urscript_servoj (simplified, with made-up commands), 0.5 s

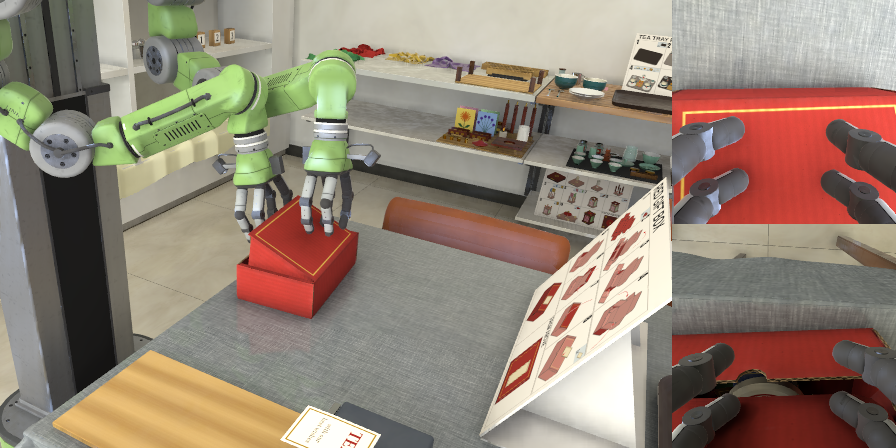R joints -36 -25 65 74 126 129 74, 432 14 80, 24 1 -97, -6 100 0, 60, tips 19 -38 147, 18 38 147, -18 38 147, -18 -38 147. L joints -16 -4 70 46 144 127 -112, 546 23 114, 12 -20 -97, 5 -98 20, 50, tips 18 33 146, 18 -32 147, -18 -31 146, -18 33 146. Torso joints 651. Base. Camera 943 -831 551, -37 83 -42, 90 43 6
right: servoj([-0.6227, -0.4396, 1.1412, 1.2995, 2.2033, 2.2448, 1.2863])
right: rq_move(133)
right: set_thumb([0.019, -0.038, 0.147])
right: set_index([0.018, 0.038, 0.147])
right: set_middle([-0.018, 0.038, 0.147])
right: set_ring([-0.018, -0.038, 0.147])
left: servoj([-0.2818, -0.0739, 1.2131, 0.8053, 2.5154, 2.2129, -1.9620])
left: rq_move(155)
left: set_thumb([0.018, 0.033, 0.146])
left: set_index([0.018, -0.032, 0.147])
left: set_middle([-0.018, -0.031, 0.146])
left: set_ring([-0.018, 0.033, 0.146])
set_torso([0.651])
set_base([0.000, 0.000, 0.0000])

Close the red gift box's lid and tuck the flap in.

right: servoj([-0.6396, -0.4844, 1.1602, 1.3346, 2.1902, 2.2632, 1.2804])
right: set_ring([-0.018, -0.038, 0.146])
left: servoj([-0.2888, -0.1116, 1.2000, 0.8400, 2.5291, 2.1839, -1.9229])
left: rq_move(154)
left: set_middle([-0.018, -0.038, 0.148])
left: set_ring([-0.018, 0.032, 0.146])
set_base([0.000, 0.000, 0.0002])
